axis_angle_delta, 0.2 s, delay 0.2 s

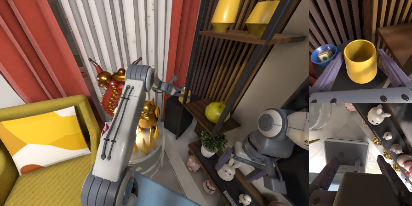R 484 -151 899, 0 0 -100, 0 -100 0, 80. L 932 97 889, 55 -72 -42, -79 -61 0, 80. Camera 239 35 1317, 72 32 -61, 41 -91 0

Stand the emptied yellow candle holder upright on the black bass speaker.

right position: 0.0 0.0 0.0
left position: -2.0 3.0 4.3; rotation: 0.65 -0.75 -0.07 0.1
